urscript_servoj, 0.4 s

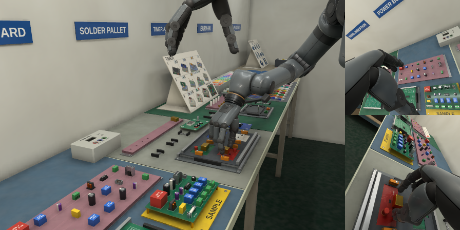R joints 2 52 -41 126 33 -49 9, 436 -125 39, 2 3 -100, 70 71 3, 22, tips 17 20 123, 26 73 125, 6 43 75, -13 40 67. L joints 54 64 -37 132 57 -95 68, 533 142 363, 0 0 -100, -100 0 0, 96, tips 17 13 122, 29 -106 123, 6 -107 125, -18 -107 121. Torso joints 708. Base. Camera 577 710 401, 3 -95 -30, -100 -3 -1
servoj([0.0362, 0.9123, -0.7101, 2.1998, 0.5808, -0.8609, 0.1628]) # right
rq_move(197) # right
set_thumb([0.017, 0.020, 0.123]) # right
set_index([0.026, 0.073, 0.125]) # right
set_middle([0.006, 0.043, 0.075]) # right
set_ring([-0.013, 0.040, 0.067]) # right
servoj([0.9441, 1.1223, -0.6393, 2.3027, 0.9982, -1.6636, 1.1828]) # left
rq_move(0) # left
set_thumb([0.017, 0.013, 0.122]) # left
set_index([0.029, -0.106, 0.123]) # left
set_middle([0.006, -0.107, 0.125]) # left
set_ring([-0.018, -0.107, 0.121]) # left
set_torso([0.708])
set_base([0.000, 0.000, 0.0000])

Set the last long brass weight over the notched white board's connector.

servoj([0.0569, 1.0415, -0.5866, 2.2460, 0.7637, -0.8798, 0.1403]) # right
rq_move(196) # right
set_ring([-0.013, 0.040, 0.066]) # right
servoj([0.9473, 1.1190, -0.6427, 2.3002, 0.9968, -1.6651, 1.1833]) # left
